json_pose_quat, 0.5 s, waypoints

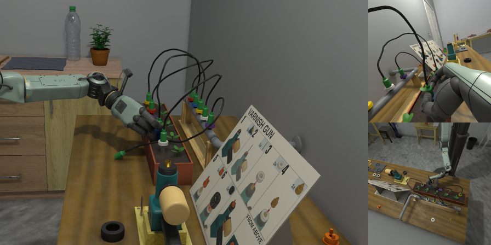R 374 528 95, 48 67 -57, 85 -51 13, 3, tips 28 40 127, 27 70 129, 8 54 75, -13 51 67. Base. Camera 1332 -272 564, -69 64 -33, 66 74 7
{"arm": {"position": [0.374, 0.528, 0.095], "rotation": [0.178, -0.756, -0.464, -0.426], "gripper": 0.003, "thumb": [0.028, 0.040, 0.127], "index": [0.027, 0.070, 0.129], "middle": [0.008, 0.054, 0.075], "ring": [-0.013, 0.051, 0.067]}, "base": [0.000, 0.000, 0.000]}

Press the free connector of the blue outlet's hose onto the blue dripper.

{"arm": {"position": [0.375, 0.530, 0.094], "gripper": 0.000, "thumb": [0.024, 0.054, 0.121], "index": [0.027, 0.055, 0.122], "ring": [-0.013, 0.051, 0.068]}}
